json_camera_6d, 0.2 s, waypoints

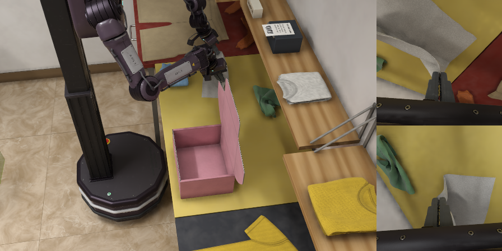R 152 -211 1893, 44 45 78, -90 22 38, 2. L 139 -363 2036, 45 56 70, -41 -56 72, 3. Base. Camera 1397, -1 -66 -75
{"right": {"position": [0.152, -0.211, 1.893], "rotation": [-0.004, 0.866, -0.500, -0.899, 0.215, 0.380], "gripper": 0.002}, "left": {"position": [0.139, -0.363, 2.036], "rotation": [-0.792, 0.610, 0.023, -0.412, -0.563, 0.717], "gripper": 0.003}, "base": [0.000, 0.000, 0.000]}

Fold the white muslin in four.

{"right": {"position": [0.125, -0.200, 1.906], "rotation": [-0.013, 0.859, -0.512, -0.891, 0.223, 0.396], "gripper": 0.000}, "left": {"position": [0.124, -0.353, 2.053], "rotation": [-0.773, 0.635, 0.005, -0.411, -0.507, 0.758], "gripper": 0.005}, "base": [0.000, 0.000, 0.000]}
